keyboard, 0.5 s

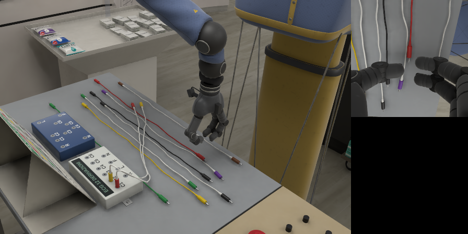R 120 755 1050, -1 100 0, 76 1 65, 16, tips 0 -20 159, 15 18 160, -15 19 159. Base. Camera 836, 2 54 84, 100 -3 0

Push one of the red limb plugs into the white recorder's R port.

> a5 f19 w5 x1
